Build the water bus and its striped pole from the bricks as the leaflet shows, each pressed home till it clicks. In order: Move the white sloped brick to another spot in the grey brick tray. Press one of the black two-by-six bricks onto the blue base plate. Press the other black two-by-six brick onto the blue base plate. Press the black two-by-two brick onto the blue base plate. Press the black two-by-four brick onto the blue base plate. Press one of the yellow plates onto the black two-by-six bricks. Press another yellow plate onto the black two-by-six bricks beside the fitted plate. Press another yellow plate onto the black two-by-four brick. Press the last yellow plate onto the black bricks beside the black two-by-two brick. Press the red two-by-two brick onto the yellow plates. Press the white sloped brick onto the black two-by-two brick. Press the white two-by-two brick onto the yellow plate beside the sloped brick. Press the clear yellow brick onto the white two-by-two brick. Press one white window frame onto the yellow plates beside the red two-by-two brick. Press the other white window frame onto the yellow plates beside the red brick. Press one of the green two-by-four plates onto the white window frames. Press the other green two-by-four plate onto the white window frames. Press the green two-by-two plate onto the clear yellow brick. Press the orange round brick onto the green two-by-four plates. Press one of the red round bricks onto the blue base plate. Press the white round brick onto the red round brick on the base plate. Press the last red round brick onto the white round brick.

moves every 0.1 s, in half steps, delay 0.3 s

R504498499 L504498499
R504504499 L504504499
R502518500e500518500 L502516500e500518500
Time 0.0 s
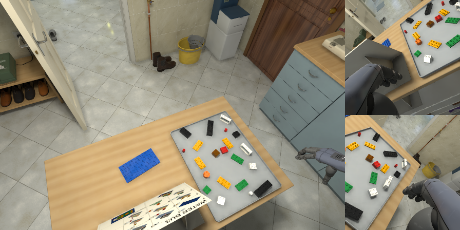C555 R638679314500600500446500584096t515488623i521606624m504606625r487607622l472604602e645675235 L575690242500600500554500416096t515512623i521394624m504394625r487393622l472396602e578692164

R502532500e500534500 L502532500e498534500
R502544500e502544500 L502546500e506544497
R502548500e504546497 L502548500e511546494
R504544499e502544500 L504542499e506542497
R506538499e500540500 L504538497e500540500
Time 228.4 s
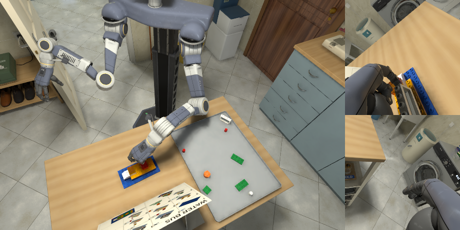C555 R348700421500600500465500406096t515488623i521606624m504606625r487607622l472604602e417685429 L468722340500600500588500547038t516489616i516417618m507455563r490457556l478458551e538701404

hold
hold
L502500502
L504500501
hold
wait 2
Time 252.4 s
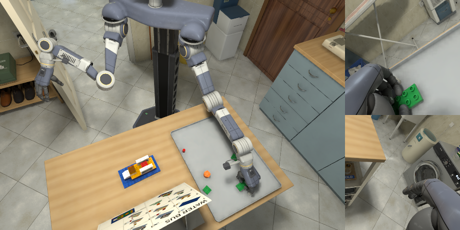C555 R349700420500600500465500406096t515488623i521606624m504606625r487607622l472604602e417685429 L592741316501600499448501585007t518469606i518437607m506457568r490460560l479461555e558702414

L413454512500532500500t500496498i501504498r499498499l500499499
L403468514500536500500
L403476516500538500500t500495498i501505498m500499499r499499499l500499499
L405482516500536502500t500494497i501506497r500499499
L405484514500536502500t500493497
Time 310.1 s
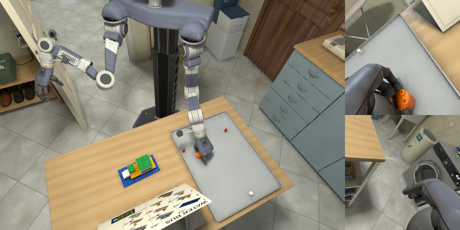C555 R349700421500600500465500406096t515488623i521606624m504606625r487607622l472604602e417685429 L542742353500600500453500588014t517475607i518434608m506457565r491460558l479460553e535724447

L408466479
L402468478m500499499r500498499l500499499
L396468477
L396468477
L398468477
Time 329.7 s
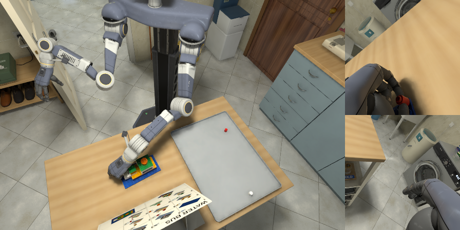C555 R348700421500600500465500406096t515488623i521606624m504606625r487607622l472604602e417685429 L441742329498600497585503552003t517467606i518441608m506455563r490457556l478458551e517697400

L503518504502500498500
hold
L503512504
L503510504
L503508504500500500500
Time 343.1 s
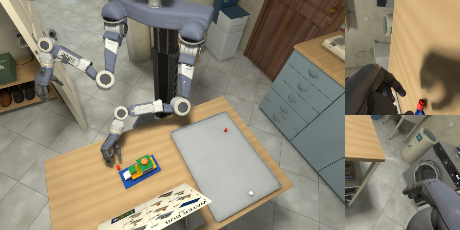C555 R348700421500600500465500406096t515488623i521606624m504606625r487607622l472604602e417685429 L435733341535570437587500549015t515475624i515432625m506457574r490460566l479461560e515703405

hold
L502500502
hold
hold
L507506495
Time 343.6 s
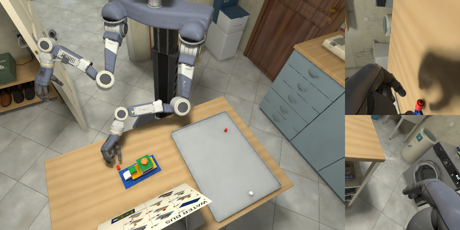C555 R348700421500600500465500406096t515488623i521606624m504606625r487607622l472604602e417685429 L435734340535570438587500549015t515475624i515432625m506457574r490460566l479461560e515703405

L510514488
L513520483
L515524481
L512524486
L505520495
L502514500
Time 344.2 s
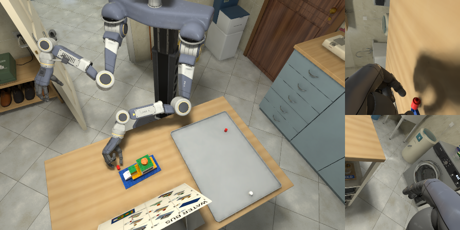C555 R348700421500600500465500406096t515488623i521606624m504606625r487607622l472604602e417685429 L437737337535570438587500549015t515475624i515432625m506457574r490460566l479461560e516703406

L500508502
hold
L502500502
hold
hold
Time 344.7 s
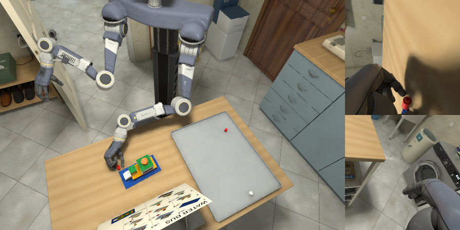C555 R348700421500600500465500406096t515488623i521606624m504606625r487607622l472604602e417685429 L438742336535570438587500549015t515475624i515432625m506457574r490460566l479461560e516704407

Lt500495500i499504500
hold
Li500504500
Lt501496500i501505500
Lt501496500
Li500505500
Lt500496500i500505500
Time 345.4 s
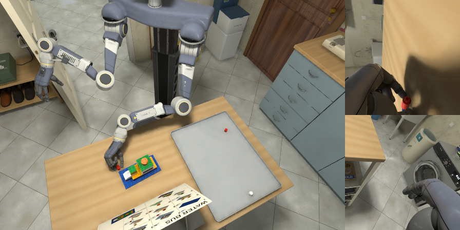C555 R348700421500600500465500406096t515488623i521606624m504606625r487607622l472604602e417685429 L438742336535570438587500549009t515470624i515436625m506457574r490460566l479461560e516704407

Lt500501500i500502500
Lt501496499i501504499m500500499r500500499l500500499
Lt501495498i501505498m500500497r500500497l500500497
hold
Lt500495499m500500497r500500497
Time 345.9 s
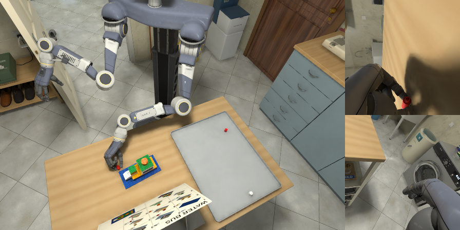C555 R348700421500600500465500406096t515488623i521606624m504606625r487607622l472604602e417685429 L438742336535570437587500549005t515468625i515439626m506457574r490460566l479461560e516704407

Lm500500497r500499498l500499498
Lr500499498
Lm500500498
hold
hold
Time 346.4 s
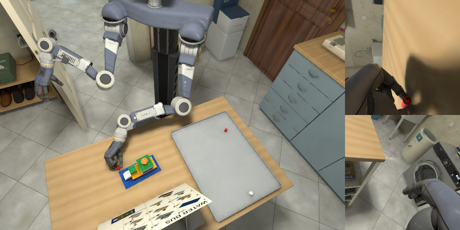C555 R348700421500600500465500406096t515488623i521606624m504606625r487607622l472604602e417685429 L438742336535570437587500549003t515467624i516440625m506456570r490459562l478460556e516704407

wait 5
L502496502
L502492502
L502484502
L502472502e502488487
L502468502505496503500
L503470504509492504500
L501474506512490508500
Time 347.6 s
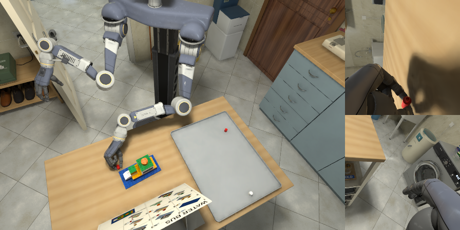C555 R348700421500600500465500406096t515488623i521606624m504606625r487607622l472604602e417685429 L438740336535570438587500549003t515467624i516440625m507456568r490459561l478460555e517704406

L501478508514486512500
L504482509519482513500
L504484509521482514500
L506486509519480517500
L506488509520478519500
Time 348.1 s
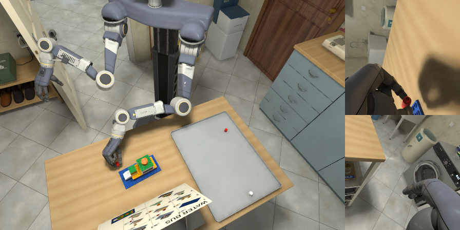C555 R348700421500600500465500406096t515488623i521606624m504606625r487607622l472604602e417685429 L438733337535578449582500558003t515467624i516440625m507456568r490459561l478460555e515701404

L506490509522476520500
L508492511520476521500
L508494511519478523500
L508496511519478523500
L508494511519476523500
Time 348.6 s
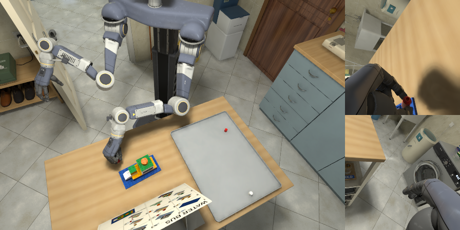C555 R348700421500600500465500406096t515488623i521606624m504606625r487607622l472604602e417685429 L439731340529592473568500573003t515467624i516440625m507456568r490459561l478460555e513700403

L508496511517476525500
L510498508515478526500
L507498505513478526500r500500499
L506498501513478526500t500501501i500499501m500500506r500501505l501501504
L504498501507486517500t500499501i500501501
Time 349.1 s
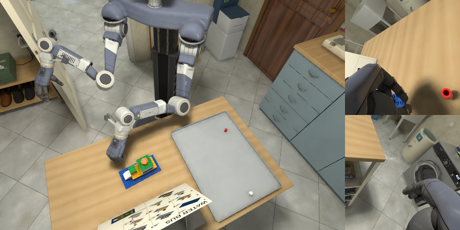C555 R348700421500600500465500406096t515488623i521606624m504606625r487607622l472604602e417685429 L440730344510599494550500586000t515463623i516444624m507456568r490459561l478460555e514703406

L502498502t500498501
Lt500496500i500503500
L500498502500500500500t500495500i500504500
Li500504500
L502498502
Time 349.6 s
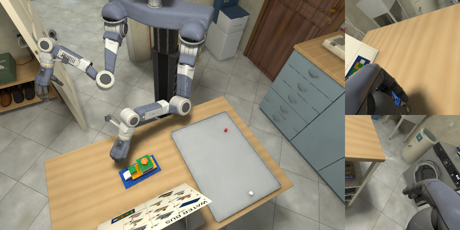C555 R348700421500600500465500406096t515488623i521606624m504606625r487607622l472604602e417685429 L440730344495600502539500592000t515462624i516445625m507456574r490460566l479461559e515706409

Lt500501500i500500501
Lt500509500i499491501
Lt500516500i499485500
Lt500515499i499484499
hold
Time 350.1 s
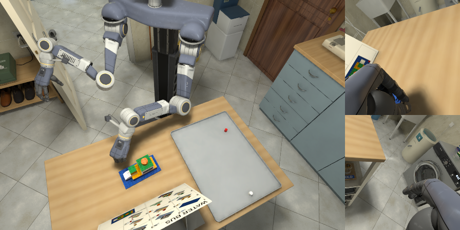C555 R348700421500600500465500406096t515488623i521606624m504606625r487607622l472604602e417685429 L440730344495600502539500592000t515460625i516445626m507456574r490460566l479461559e515706408

Lt500504500i500495499
hold
hold
hold
hold
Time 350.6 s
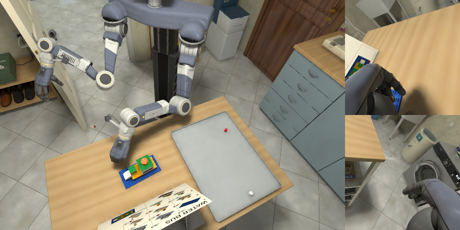C555 R348700421500600500465500406096t515488623i521606624m504606625r487607622l472604602e417685429 L440730344495600502539500592018t515476624i515430626m507456574r490460566l479461559e515706408

L500494502
L502488502
L502476502
L502462502
L500452502
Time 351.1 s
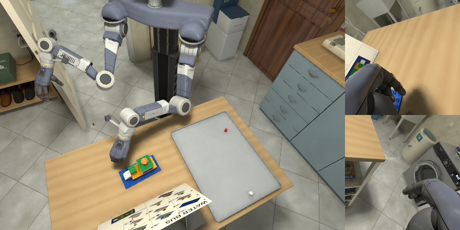C555 R348700421500600500465500406096t515488623i521606624m504606625r487607622l472604602e417685429 L440729344495600502539500592018t515476625i515430626m507456574r490460566l479461559e515706408

L500450502
L502460502
L502474502
L500486502
hold
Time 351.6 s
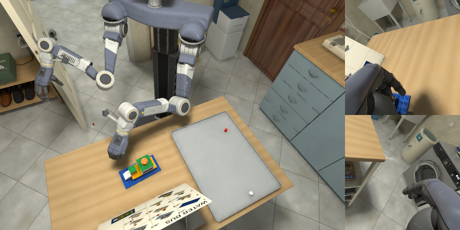C555 R348700421500600500465500406096t515488623i521606624m504606625r487607622l472604602e417685429 L440718344495600502539501592018t515476625i515430626m507456574r490460566l479461559e514702405

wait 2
Lt500503500i499496500
Lt500512502i499486502
Lt500525501i500475501
Lt500530498i500472498
Lt500524496i501479496
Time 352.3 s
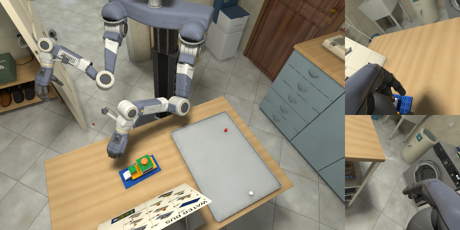C555 R348700421500600500465500406096t515488623i521606624m504606625r487607622l472604602e417685429 L440716344495600502539500592018t515477625i515429626m507456574r490460566l479461559e513701404

L502498502
Lt500506499
hold
hold
hold
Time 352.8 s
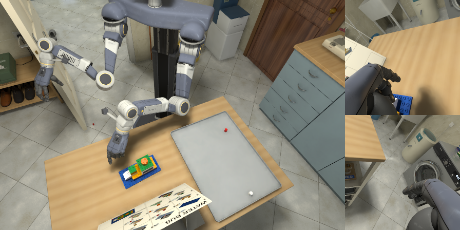C555 R348700421500600500465500406096t515488623i521606624m504606625r487607622l472604602e417685429 L440716344495600502539500592069t515510623i515396624m507456574r490460566l479461559e513701404

L502496502t500488502i499512502
L504494501t500484501i499518498
L513500502500500498500t500485498i500516496
L518508501t500490493i500512487
L522516500497500496500t500489486i501511485
L522518500497500494500t501490485i501510488
